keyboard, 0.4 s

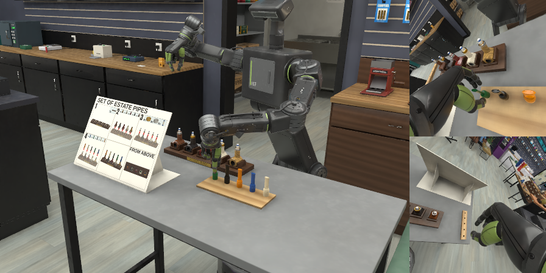R -132 289 1751, 0 100 0, -83 0 -56, 6, tips 15 32 124, 15 62 125, 7 44 74, -10 40 66, -21 39 59. L 44 585 1299, 0 100 0, -10 0 -99, 33, tips 15 -23 124, 24 -71 125, 6 -70 125, -10 -40 66, -22 -39 60. Base. Camera 642, 0 34 94, 100 -1 0

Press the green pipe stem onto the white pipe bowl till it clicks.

R> x1 L> f21 s1 x1 thumb 0 -2 0 index 0 1 0 middle 0 2 0
